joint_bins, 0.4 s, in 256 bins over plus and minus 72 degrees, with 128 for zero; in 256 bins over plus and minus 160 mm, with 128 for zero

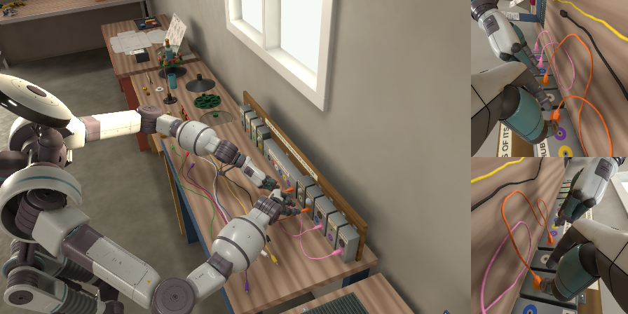R joints 81 48 -60 88 79 -32 -76, 912 -218 84, 77 -4 -63, 7 100 3, 10, tips 21 36 153, 24 80 155, 9 54 87. L joints 95 30 -83 89 40 -30 -26, 901 -48 79, 79 3 -62, -6 100 -3, 9, tips 21 -38 153, 23 -81 155, 9 -55 85. Torso joints 461. Base. Camera 375 -1187 1194, 24 76 -61, 93 -35 -7

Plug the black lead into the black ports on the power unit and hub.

122 129 132 142 77 122 184 21 128 128 128 128 128 128 128 128 130 115 135 143 143 99 102 155 19 128 128 128 128 129 128 128 130 133 128 128 128 128
